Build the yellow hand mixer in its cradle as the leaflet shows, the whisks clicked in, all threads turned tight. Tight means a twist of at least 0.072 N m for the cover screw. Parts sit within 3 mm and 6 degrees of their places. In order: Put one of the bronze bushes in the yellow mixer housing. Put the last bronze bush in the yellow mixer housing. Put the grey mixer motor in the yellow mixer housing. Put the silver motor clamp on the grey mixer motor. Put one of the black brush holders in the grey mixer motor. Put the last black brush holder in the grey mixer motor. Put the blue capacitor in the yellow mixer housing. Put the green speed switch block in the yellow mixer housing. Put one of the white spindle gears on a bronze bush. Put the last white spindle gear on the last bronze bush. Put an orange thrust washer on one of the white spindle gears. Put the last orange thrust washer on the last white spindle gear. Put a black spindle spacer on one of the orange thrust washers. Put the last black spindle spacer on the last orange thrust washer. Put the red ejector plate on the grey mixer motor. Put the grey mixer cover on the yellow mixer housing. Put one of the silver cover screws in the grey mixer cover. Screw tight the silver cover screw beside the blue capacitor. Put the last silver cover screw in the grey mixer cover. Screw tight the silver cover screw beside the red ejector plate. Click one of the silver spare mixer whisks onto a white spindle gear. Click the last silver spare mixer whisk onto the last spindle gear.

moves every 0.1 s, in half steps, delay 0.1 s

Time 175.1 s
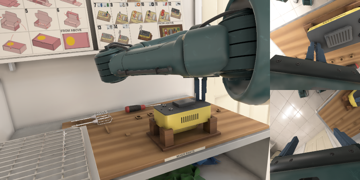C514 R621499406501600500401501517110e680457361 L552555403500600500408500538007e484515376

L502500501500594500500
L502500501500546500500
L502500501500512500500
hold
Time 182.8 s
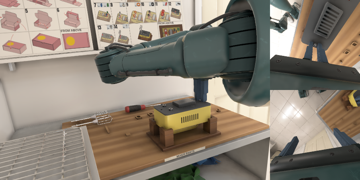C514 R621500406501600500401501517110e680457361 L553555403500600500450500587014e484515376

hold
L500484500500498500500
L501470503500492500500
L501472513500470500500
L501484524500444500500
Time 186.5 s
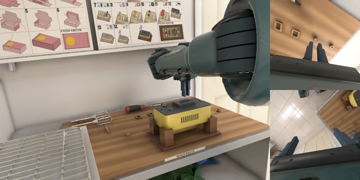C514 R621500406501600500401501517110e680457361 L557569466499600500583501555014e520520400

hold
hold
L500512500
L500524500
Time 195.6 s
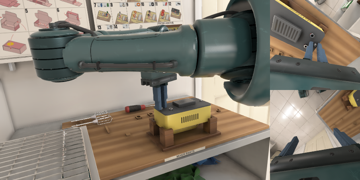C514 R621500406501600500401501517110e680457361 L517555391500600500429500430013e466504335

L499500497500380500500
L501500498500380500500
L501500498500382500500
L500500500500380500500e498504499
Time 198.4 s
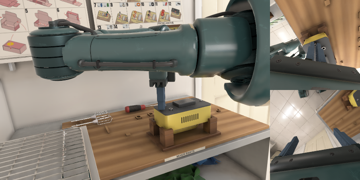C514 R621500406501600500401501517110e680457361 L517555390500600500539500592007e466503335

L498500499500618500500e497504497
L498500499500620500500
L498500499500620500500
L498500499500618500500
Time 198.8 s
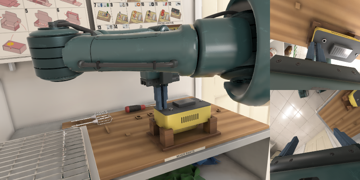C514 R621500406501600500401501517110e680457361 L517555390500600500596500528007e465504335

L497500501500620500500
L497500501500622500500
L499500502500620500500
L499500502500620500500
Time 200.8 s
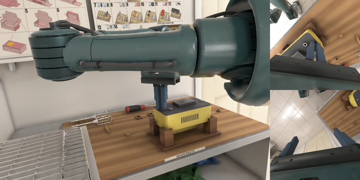C514 R621500406501600500401501517110e680457361 L517555391499600500417499555007e466504336

L500500500500500500510
L500500500500500500506
hold
hold
L500500500500492500500
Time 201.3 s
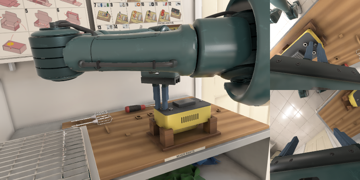C514 R621500406501600500401501517110e680457361 L517555391499600500417499555013e466504336

L500500500500450500500e499504502
L500500500500406500500
L497500501500386500500
L497500501500380500500
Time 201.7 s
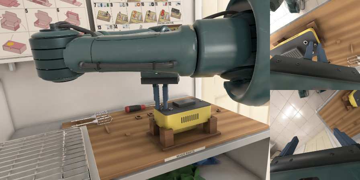C514 R621500406501600500401501517110e680457361 L517555391499600500403499523013e466504336

L498500499500380500500
L498500499500380500500
L498500499500380500500e498504499
L500500500500382500500
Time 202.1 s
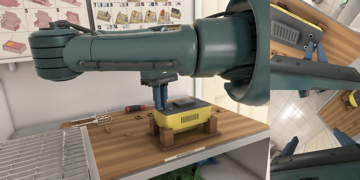C514 R621500406501600500401501517110e680457361 L517555391500600500422499438013e466504335

L500500500500382500500
L501500498500380500500
L501500498500380500500
L501500498500380500500
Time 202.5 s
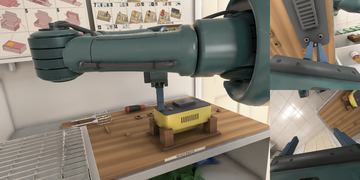C514 R621500406501600500401501517110e680457361 L516555390500600500499500400013e466504335

L501500498500382500500
L501500498500382500500
L500500500500378500500
L500500500500380500500e499506502
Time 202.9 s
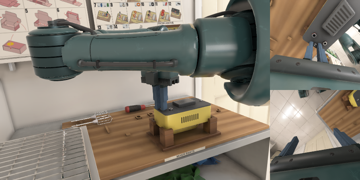C514 R621500406501600500401501517110e680457361 L517555390501600500577500436013e465503334

L500500500500380500500
L502500501500380500500
L503500499499380502500
L502500501499380502500
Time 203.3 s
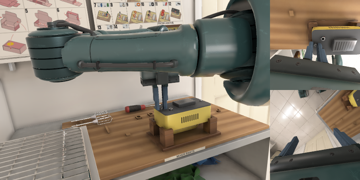C514 R621500406501600500401501517110e680457361 L517555390501600501598499521013e465504334

L502500501500380500500
L502500501500380500500
L502500501500380500500
L499500502500380500500
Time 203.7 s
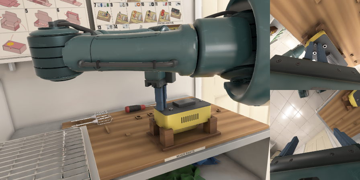C514 R621500406501600500401501517110e680457361 L517555390500600500545500589013e466504335

L499500502500382500500
L499500502500388500487
L500500500500430500500
L500500500500474500500
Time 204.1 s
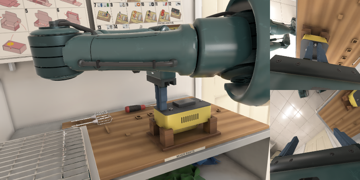C514 R621500406501600500401501517110e680457361 L517555391499600500461499592011e466503335

hold
L500500500500508500500
L500500500500550500500
L501500498500594500500e498506499
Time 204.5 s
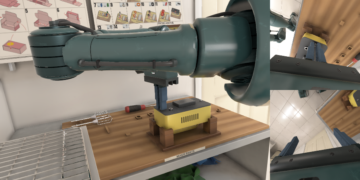C514 R621500406501600500401501517110e680457361 L517555391499600500452499588007e466503335

L501500498500614500500
L501500498500618500500
L501500498500620500500
L499500497500620500500
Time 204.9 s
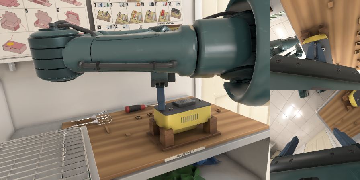C514 R621500406501600500401501517110e680457361 L517555390500600501528500596007e466504335

L499500497500622500500
L498500499500618500500
L498500499500618500500
L498500499500618500500
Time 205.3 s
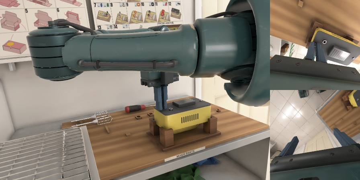C514 R621500406501600500401501517110e680457361 L517555390500600501593500538007e465503334

L498500499500620500500
L497500501500622500500e497508501
L497500501500620500500
L499500502500618500500
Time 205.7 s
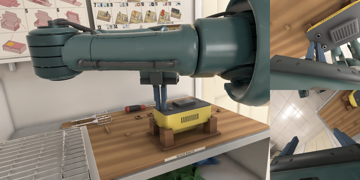C514 R621500406501600500401501517110e680457361 L517555390500600500587500451007e465504334

L499500502500620500500
L499500502500620500500
L499500502500618500500
L499500502500620500500
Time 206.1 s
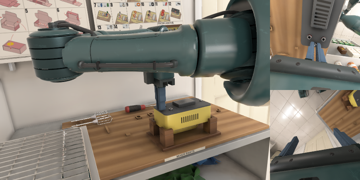C514 R621500406501600500401501517110e680457361 L516555390500600500517500401007e465504335

L501500503500620500500
L501500503500622500500
L502500501500622500500
L502500501500620500500
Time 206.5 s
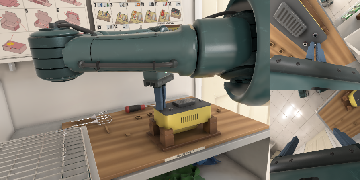C514 R621500406501600500401501517110e680457361 L517555391500600500433500425007e466504335

L502500501500618500500
L502500501500620500500
L502500501500620500500
L502500501500612500500e497508503
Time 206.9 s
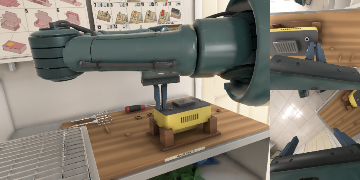C514 R621500406501600500401501517110e680457361 L517555391499600500400499505007e466504336

L502500501500570500500
hold
hold
hold
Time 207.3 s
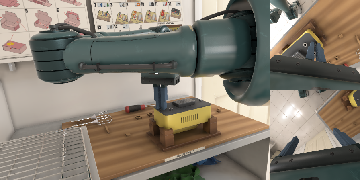C514 R621500406501600500401501517110e680457361 L517555391499600500417499556007e466505336

L500500500500500500510
L500500500500500500506
hold
hold
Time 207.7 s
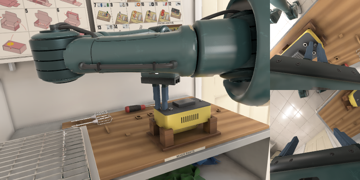C514 R621500406501600500401501517110e680457361 L517555391499600500417499556013e466505336

L500500500500472500500
L500500500500426500500
L500500500500392500500
L498500499500382500500
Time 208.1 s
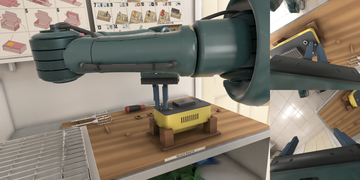C514 R621500406501600500401501517110e680457361 L517555391499600500403499523013e466505336

L498500499500382500500
L498500499500380500500
L498500499500378500500
L498500499500378500500
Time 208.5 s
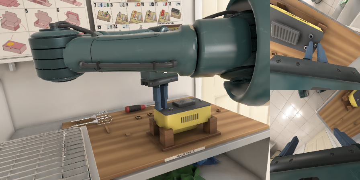C514 R621500406501600500401501517110e680457361 L517555391500600500421499439013e466504336

L500500500500380500500
L500500500500382500500
L500500500500382500500
L501500498502380501500e499502497
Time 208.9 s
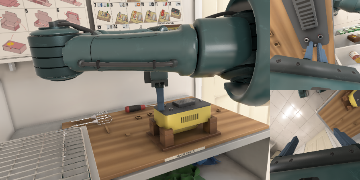C514 R621500406501600500401501517110e680457361 L516555390500600499499499400013e466504335

L501500498502380501500
L500500500500380500500
L501500498500382500500
L501500498500380500500
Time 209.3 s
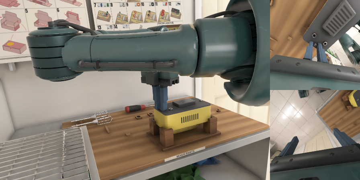C514 R621500406501600500401501517110e680457361 L516555390500600500578500437013e465504335

L500500500500380500500
L502500501500380500500
L502500501500380500500e497506501
L502500501500380500500
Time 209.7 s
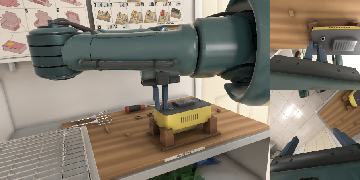C514 R621500406501600500401501517110e680457361 L517555390500600500598500521013e465503334

L502500501500380500500
L502500501500380500500
L502500501500380500500
L500500500500380500500
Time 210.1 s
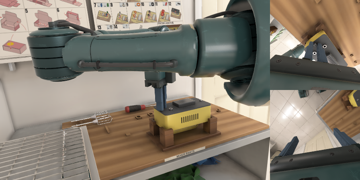C514 R621500406501600500401501517110e680457361 L517555390500600501544500590013e466504335

L500500500500380500500
L499500502500382500500
L501500503500408500487
L500500500500454500500
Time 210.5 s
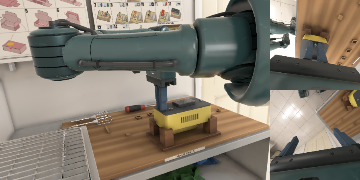C514 R621500406501600500401501517110e680457361 L517555391499600501460499592013e466503335

hold
hold
L500500500498528499500
L501500498498576499500
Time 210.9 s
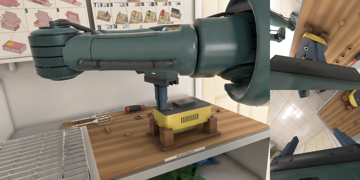C514 R621500406501600500401501517110e680457361 L517555391500600501452499588007e466503335

L499500497500608500500e498506499
L499500497500616500500
L498500499500620500500
L498500499500620500500
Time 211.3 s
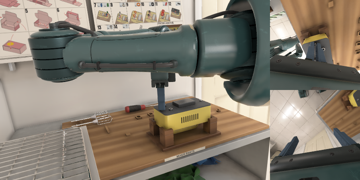C514 R621500406501600500401501517110e680457361 L517555390500600500528500596007e466504335

L498500499502620501500
L498500499502618501500
L498500499500620500500
L497500501500622500500
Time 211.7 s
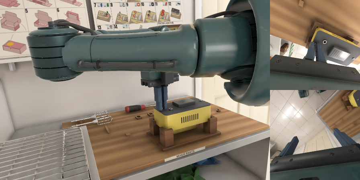C514 R621500406501600500401501517110e680457361 L517555390500600501592500539007e465504335

L497500501500620500500
L499500502500620500500
L499500502500620500500
L499500502500620500500e499504502
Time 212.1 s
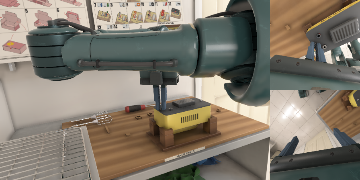C514 R621500406501600500401501517110e680457361 L516555390500600500588500452007e465503334

L499500502500620500500
L501500503500620500500
L501500503500620500500
L501500503500622500500
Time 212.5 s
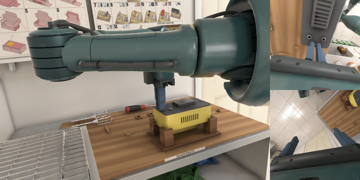C514 R621500406501600500401501517110e680457361 L516555390500600500517500401007e465504335

L502500501498620499500
L502500501498620499500
L502500501498618499500
L502500501500620500500e498508504
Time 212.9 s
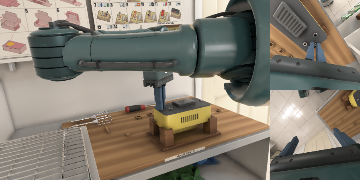C514 R621500406501600500401501517110e680457361 L516555391500600500434500425007e466504335

L503500499500620500500
L503500499500620500500
L503500499500620500500
L503500499498620499500
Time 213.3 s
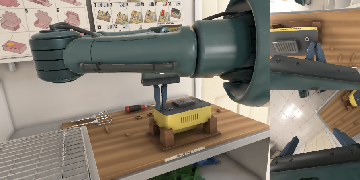C514 R621500406501600500401501517110e680457361 L517555391499600500400499505007e466505336

L501500498498594499500
L501500498500546500500
hold
hold
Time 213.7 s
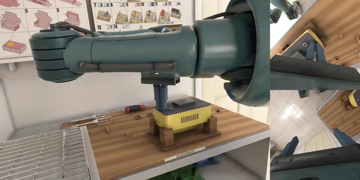C514 R621500406501600500401501517110e680457361 L517555391499600500417499556007e466504336

L500500500500500500510
L500500500500500500506
hold
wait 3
L500500500500492500500
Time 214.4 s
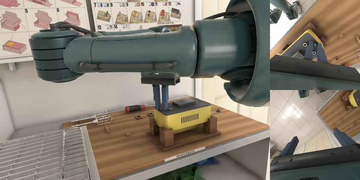C514 R621500406501600500401501517110e680457361 L517555391499600500417499556013e466504336

L500500500500450500500
L497500501500406500500
L497500501500384500500
L500500500500380500500
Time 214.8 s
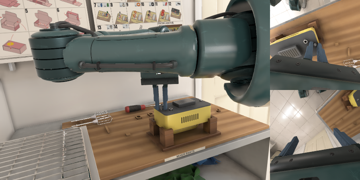C514 R621500406501600500401501517110e680457361 L517555391499600500401499512013e466504336

L500500500500380500500
L498500499500382500500
L498500499500382500500e497502497
L498500499500380500500
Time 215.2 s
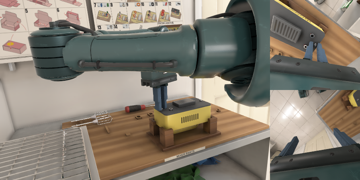C514 R621500406501600500401501517110e680457361 L517555391500600499429499430013e466504335

L500500500500380500500
L501500498500380500500
L501500498500380500500
L500500500500380500500
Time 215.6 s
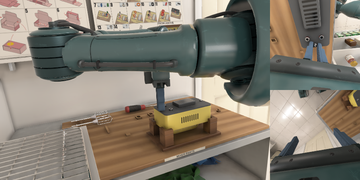C514 R621500406501600500401501517110e680457361 L517555390500600500511500401013e466504335

L500500500500382500500
L501500498500382500500e498506499
L501500498500382500500
L500500500500380500500
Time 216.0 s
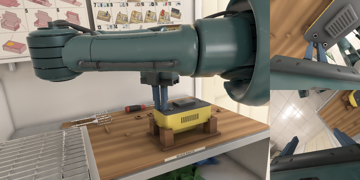C514 R621500406501600500401501517110e680457361 L517555390501600500584500445013e465504334

L503500499499378502500
L503500499499380502500
L502500501500382500500
L500500500500380500500
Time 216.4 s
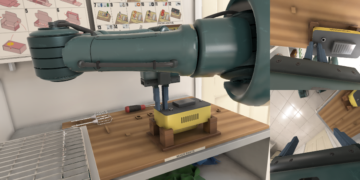C514 R621500406501600500401501517110e680457361 L517555390500600500595500532013e465504335

L500500500500380500500
L501500503500382500500
L501500503500382500500
L502500501500380500500
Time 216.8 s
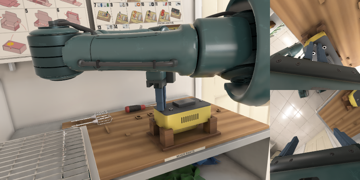C514 R621500406501600500401501517110e680457361 L517555390500600500535500594013e466503335

L500500500500380500500
L500500500500390500487e498508504
L499500502500428500500
L499500502500474500500
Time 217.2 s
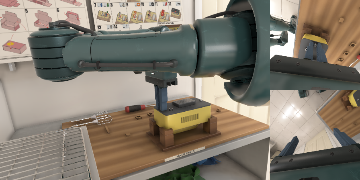C514 R621500406501600500401501517110e680457361 L517555390500600501454499589009e466504335

hold
L500500500500508500500
L500500500500550500500
L500500500500596500500
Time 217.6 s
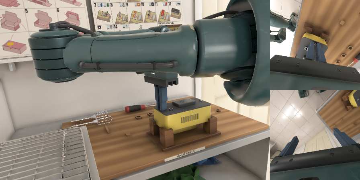C514 R621500406501600500401501517110e680457361 L517555390500600500456499590007e466504335

L500500500500616500500
L500500500500618500500
L498500499500620500500
L498500499500620500500
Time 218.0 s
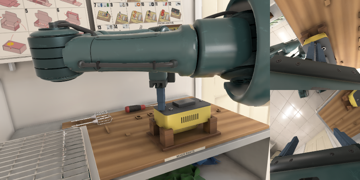C514 R621500406501600500401501517110e680457361 L517555390500600500539500592007e466504335

L498500499500620500500
L498500499500618500500
L498500499500620500500
L498500499500620500500
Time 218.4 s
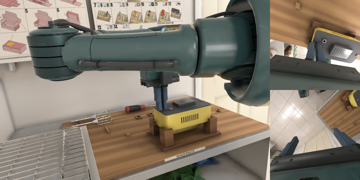C514 R621500406501600500401501517110e680457361 L517555390500600500596500528007e465503335

L499500502500620500500
L499500502500620500500e497506501
L499500502500620500500
L499500502501620498500
